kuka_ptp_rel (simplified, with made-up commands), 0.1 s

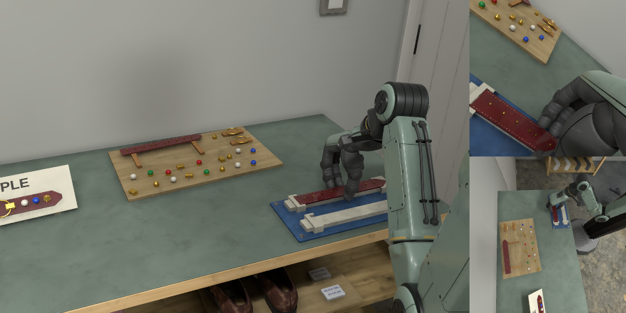R joints 40 8 128 11 -101 -15, 469 -259 878, -3 -1 -100, 94 -34 -2, 30, tips 19 31 149, 31 79 150, 8 80 150, -13 50 74. Torso joints 577. Base. Camera -10 431 1393, 68 -56 -48, -64 -77 -1

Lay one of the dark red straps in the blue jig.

GRIP(14.4)
